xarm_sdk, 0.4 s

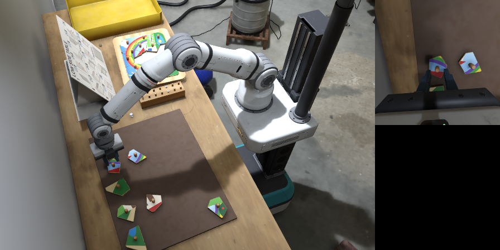R 703 75 926, 0 0 -100, -99 -14 0, 30. Base. Camera 652 827 2078, -20 -56 -80, -94 34 -1
arm.set_servo_cartesian([702.6, 74.7, 925.5, -180.0, 0.2, -81.7])
arm.set_gripper_position(235)
base.move(0.0, 0.0, 0.0)

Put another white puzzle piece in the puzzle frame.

arm.set_servo_cartesian([703.9, 74.5, 907.5, -180.0, 0.2, -81.6])
